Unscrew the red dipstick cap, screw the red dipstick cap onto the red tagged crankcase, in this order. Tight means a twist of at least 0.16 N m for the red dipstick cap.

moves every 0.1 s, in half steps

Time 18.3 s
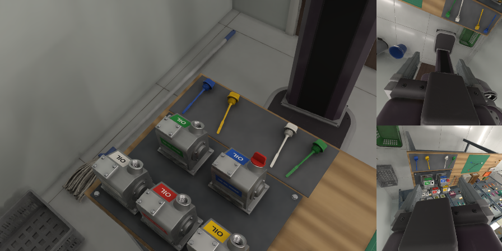C557 R513595417517590459590469469094e544497472 L579586372500600500415500553094e619496417

hold
R502500498
R501502496500498502495
R503512481499492508500
R504526461496484515494
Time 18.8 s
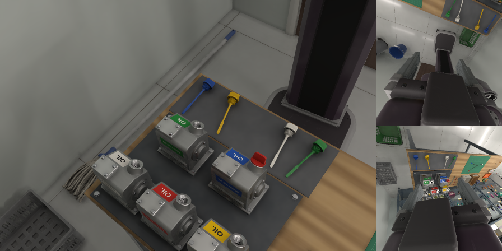C557 R514597414515590459592473473082e543497471 L579586372500600500415500553094e618496417

R507538440495476523500
R508548424496470529493
R509552416495466533500
R509554412495464533493 L502498500
R511554411497464535500
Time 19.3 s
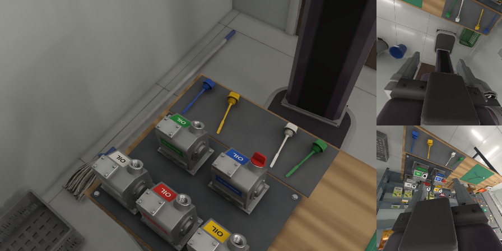C557 R516610395504591459600495499069e533502455 L579586372500600500415500553094e619496417

R511554411499464535494
R511552411499464535500
R512550409499464535493
R512550409501464534500
R512550407503464534494
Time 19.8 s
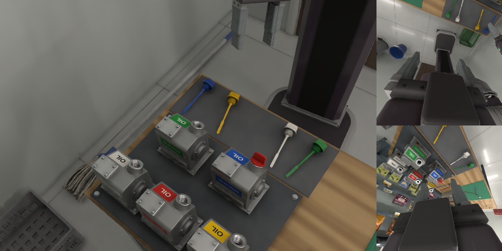C557 R519625371488591460592526531056e533513429 L579586372500600500415500553094e619496417

R512552407505464534500
R510552407507464533493
R510552409509466533500
R511552413509466533497
R506552422508470527500
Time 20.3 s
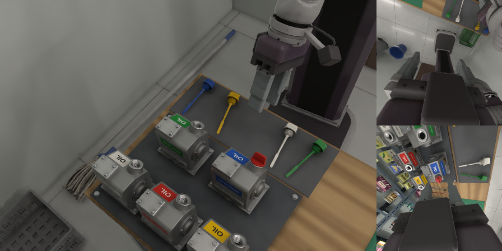C557 R522641347474588461566546560040e539529405 L579586371500600500415500553094e619496418

R502552433507476521500
R496546450504486514500
R491538467499492506500
R489526483498496502500
R493514493
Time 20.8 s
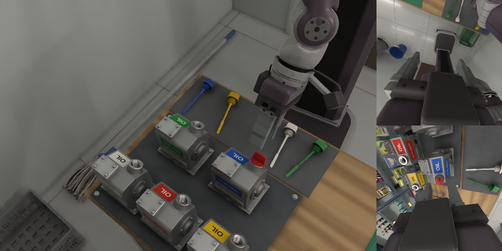C557 R521653336469587461553550569040e540544396 L579586371500600500415500553094e619496418

hold
hold
hold
hold
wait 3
R499496504
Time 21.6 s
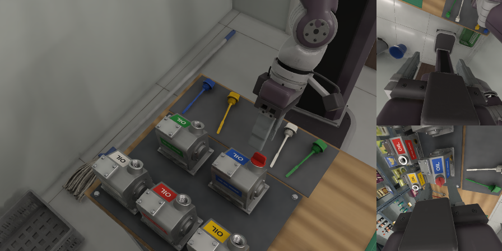C557 R521653335469587461553550569040e540545396 L579586371500600500415500553094e619496418

hold
hold
R500500502500500500497
R502502500
R501504496500500500487
